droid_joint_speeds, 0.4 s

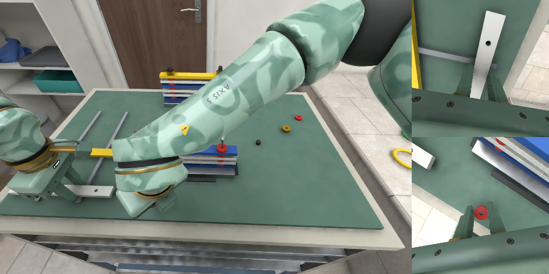R joints 123 -3 -109 116 -114 70 62, 353 90 51, 22 17 -96, 63 -77 1, 24. L joints 83 70 -76 129 -133 112 -74, 394 294 34, 1 0 -100, -99 11 -1, 24. Torso joints 270. Base. Head -4 46. Camera 174 -5 425, 69 -5 -73, -7 -100 0

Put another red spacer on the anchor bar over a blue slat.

[0.23, 0.15, 0.22, -0.49, 0.61, 0.29, -0.92, 0.84, 0.00, 0.00, 0.00, 0.00, 0.00, 0.00, 0.00, 0.86, 0.000, 0.000, 0.000, 0.000, 0.00, 0.00]
